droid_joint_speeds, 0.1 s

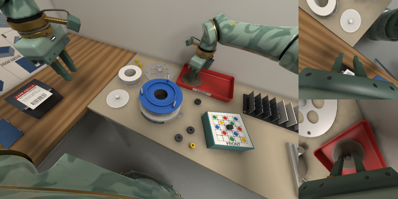R joints 112 7 -110 57 -100 92 -44, 646 -66 24, 0 1 -100, 89 -45 -1, 30. L joints 136 80 -99 130 154 -128 23, 387 344 164, 0 -1 -100, -96 -27 0, 30. Torso joints 186. Base. Head 17 56. Camera 206 21 406, 54 17 -83, 30 -95 0

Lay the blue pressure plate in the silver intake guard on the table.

[0.15, 0.18, 0.01, 0.25, 0.01, 0.06, 0.02, 0.72, -0.06, -0.27, 0.03, 0.11, -0.07, 0.24, 0.20, 0.82, 0.000, 0.000, 0.000, 0.00, 0.00, 0.00]
